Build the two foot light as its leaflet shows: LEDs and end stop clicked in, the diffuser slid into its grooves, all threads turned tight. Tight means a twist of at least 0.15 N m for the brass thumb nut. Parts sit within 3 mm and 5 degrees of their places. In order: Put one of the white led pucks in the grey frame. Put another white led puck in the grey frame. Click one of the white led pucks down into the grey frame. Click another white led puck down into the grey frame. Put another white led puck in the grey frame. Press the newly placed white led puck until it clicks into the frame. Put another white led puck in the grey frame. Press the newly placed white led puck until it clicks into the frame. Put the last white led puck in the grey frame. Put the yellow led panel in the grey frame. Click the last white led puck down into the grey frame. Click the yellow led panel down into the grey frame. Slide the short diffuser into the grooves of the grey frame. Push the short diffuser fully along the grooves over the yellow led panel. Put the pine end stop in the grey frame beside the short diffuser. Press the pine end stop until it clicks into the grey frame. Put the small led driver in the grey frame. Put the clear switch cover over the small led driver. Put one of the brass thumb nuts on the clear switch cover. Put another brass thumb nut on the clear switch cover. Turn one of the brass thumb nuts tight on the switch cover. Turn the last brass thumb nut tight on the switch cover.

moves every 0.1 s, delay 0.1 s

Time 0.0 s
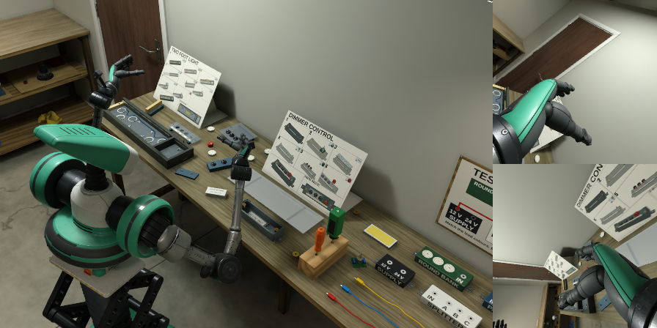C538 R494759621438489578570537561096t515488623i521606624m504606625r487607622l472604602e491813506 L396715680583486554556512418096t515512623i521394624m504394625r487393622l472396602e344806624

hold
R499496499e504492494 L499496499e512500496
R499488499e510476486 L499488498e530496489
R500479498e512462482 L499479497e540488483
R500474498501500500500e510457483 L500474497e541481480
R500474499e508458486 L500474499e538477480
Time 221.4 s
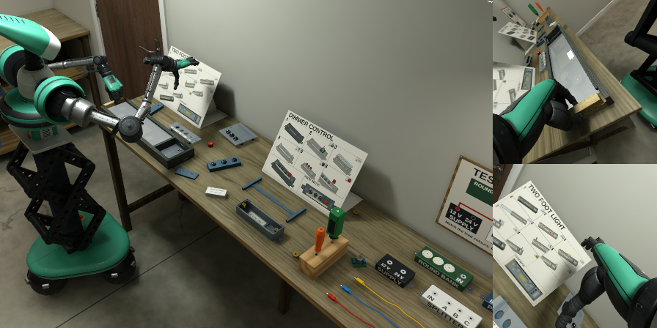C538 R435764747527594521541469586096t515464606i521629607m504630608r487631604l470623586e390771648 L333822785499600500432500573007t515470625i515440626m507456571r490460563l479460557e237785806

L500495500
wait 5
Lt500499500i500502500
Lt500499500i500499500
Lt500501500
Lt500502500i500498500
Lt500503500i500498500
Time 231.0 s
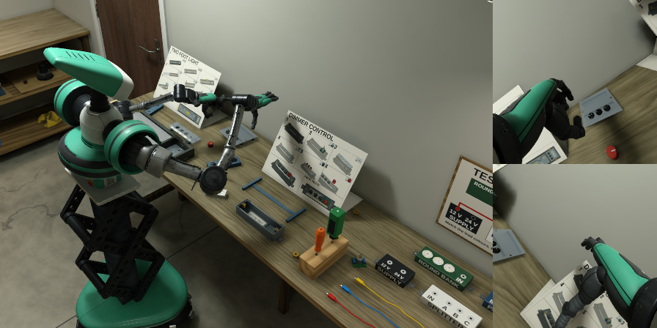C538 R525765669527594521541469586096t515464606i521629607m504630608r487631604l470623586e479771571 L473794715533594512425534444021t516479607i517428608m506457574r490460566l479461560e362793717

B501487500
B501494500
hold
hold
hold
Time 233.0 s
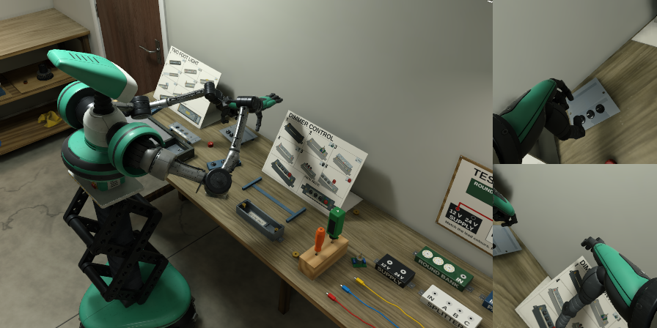C538 R528764666527594521541469586096t515464606i521629607m504630608r487631604l470623586e483770567 L490809722500600500418500443021t516479607i517428608m506457574r490460566l479461560e387781707

L500512500
L501524501
L501532501
L501532501
L500531500
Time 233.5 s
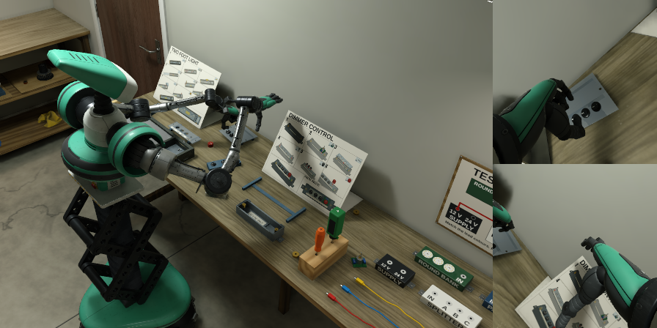C538 R528764666527594521541469586096t515464606i521629607m504630608r487631604l470623586e483771567 L490820723500600500418500443021t516479607i517428608m506457574r490460566l479461560e386784705

L500526500
L499519500
L499512500
L500506500
hold
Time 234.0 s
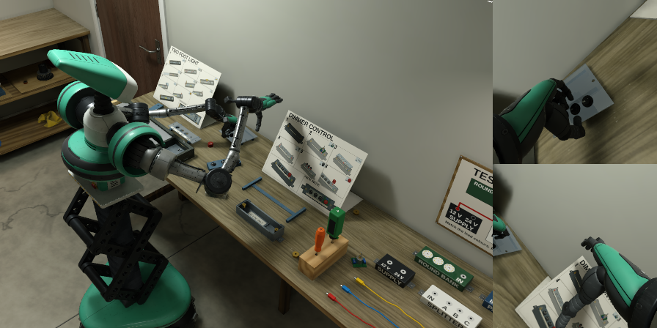C538 R528764666527594521541469586096t515464606i521629607m504630608r487631604l470623586e483770567 L490831723500600500418500443021t516479607i517428608m506457574r490460566l479461560e385788703

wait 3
L500501500
L500503500
L499503500
hold
Li499499501
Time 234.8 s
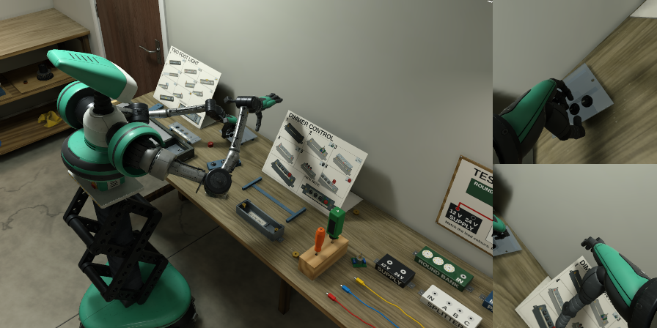C538 R528764666527594521541469586096t515464606i521629607m504630608r487631604l470623586e483770567 L490831723500600500418501443021t516478606i517428607m506457574r490460566l479461560e385788703

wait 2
L499501500t501495500i500504501
L499500500499500501500
L499500500i501505500
Li500505500
Lt500499500i500505500
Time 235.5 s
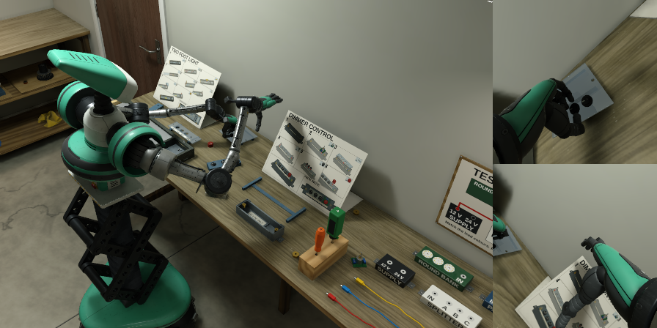C538 R529764666527594521541469586096t515464606i521629607m504630608r487631604l470623586e483771567 L490831723500600499418499443014t517474606i517432608m506457574r490460566l479461560e385788703

Lt500498500i500505500
Lt500497500i500500501
Lt500499500i500501500
Lt501493497i502509496m500500498r500500498l500500499
L500499500t502484492i504517491m500500497r500500497l500500497
L500494500t503477488i505522486m500500497r500500497l501500497
L500487499m500500497r500500497l501499497
